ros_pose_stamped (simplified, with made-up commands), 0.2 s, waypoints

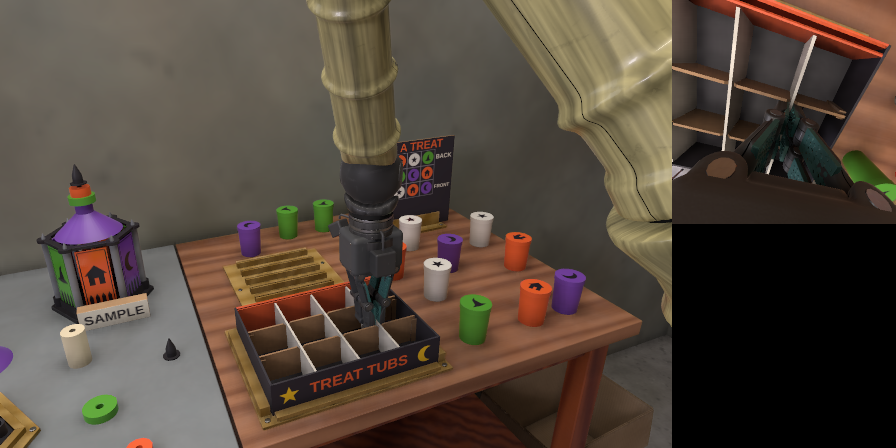R 441 -540 849, 0 0 -100, -77 -64 0, 2. Base. Camera 288 124 1302, 27 -87 -40, -96 -29 -1
pose: {position: {x: 0.4411, y: -0.5395, z: 0.8492}, orientation: {x: -0.906, y: 0.423, z: 0.001, w: 0.001}}
gripper: {position: 0.0022}
base: {forward: 0.0000, left: 0.0000, turn_left: 0.000}

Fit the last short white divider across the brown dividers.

pose: {position: {x: 0.4411, y: -0.5395, z: 0.8448}, orientation: {x: -0.906, y: 0.423, z: 0.004, w: 0.001}}
gripper: {position: 0.0000}
base: {forward: -0.0003, left: 0.0000, turn_left: 0.000}
